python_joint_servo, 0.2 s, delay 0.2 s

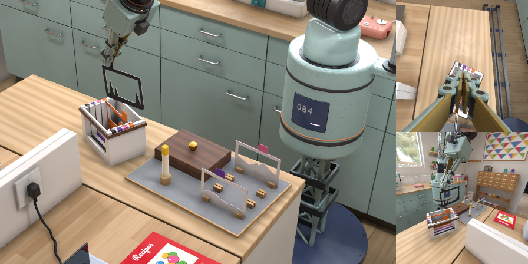R joints 24 27 113 -46 42 107, 614 -435 321, -8 -49 -87, -99 10 3, 0. Torso joints 220. Base. Camera 1880 652 1210, -70 -43 -57, -54 84 2
arm.servo_j([0.417, 0.466, 1.980, -0.802, 0.725, 1.872])
arm.gripper.move(0.000)
torso.move(0.220)
base.move(0.000, 0.000, 0.000)

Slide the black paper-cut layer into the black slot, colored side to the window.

arm.servo_j([0.446, 0.561, 1.868, -0.843, 0.849, 2.101])
